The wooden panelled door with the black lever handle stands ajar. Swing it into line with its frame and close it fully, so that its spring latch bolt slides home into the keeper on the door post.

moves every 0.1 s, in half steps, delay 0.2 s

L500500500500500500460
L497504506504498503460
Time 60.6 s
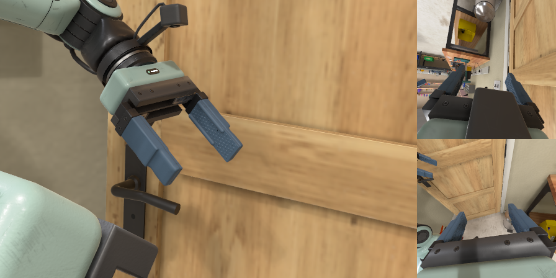C513 R498532310554554564577498437094e394508255 L502543415564561454563492578094e415498386

L495508516510496506460
L488518533520490512489
L481526550529486516500
L477534564534484518500
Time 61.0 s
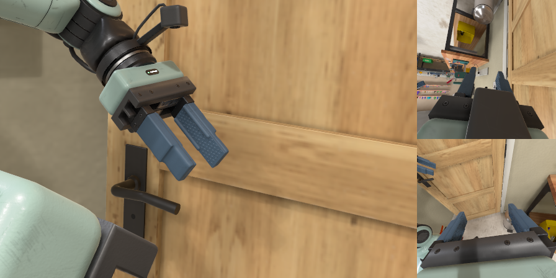C513 R498532310554554564577498437094e394508255 L501544416564564457562491578045e415498385

L475538572535484520500
L474540575536484522500
L473542578537482523500
L475540577538482521500
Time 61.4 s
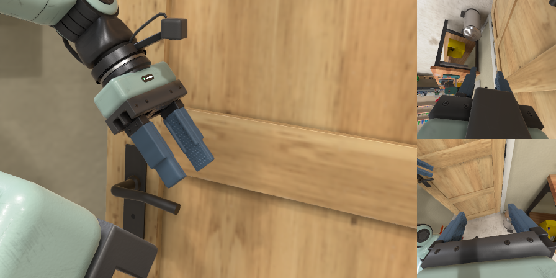C513 R498532310554554564577498437094e394508255 L497549427559577477556482581045e417497382

L474542575538482521500
L476542574538484521500
L476544574536482522500
L478544575536482522500
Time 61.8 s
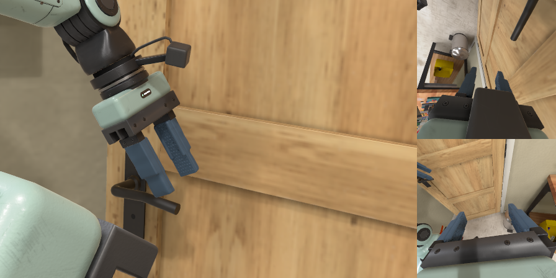C513 R498532310554554564577498437094e394508255 L493557440550587501550470581045e420496380

L481544571538482521500
L484546569538484521500
L487548566538484521500
L490548559533486519500
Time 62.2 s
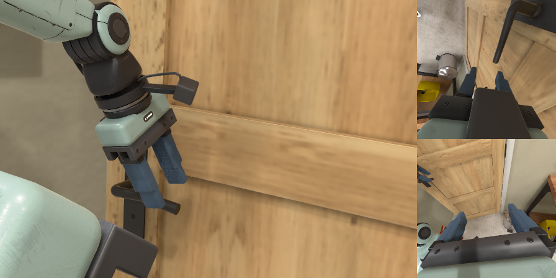C513 R498532310554554564577498437094e394508255 L489564453537590525547459578045e426496378

L496546548525488514500
L501538536516492510500
L502528521
L502518512
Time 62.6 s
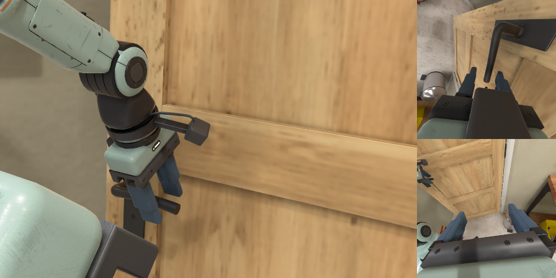C513 R498532310554554564577498437094e394508255 L488573463525586544545450574045e434496378

hold
hold
hold
L500500500500500500460
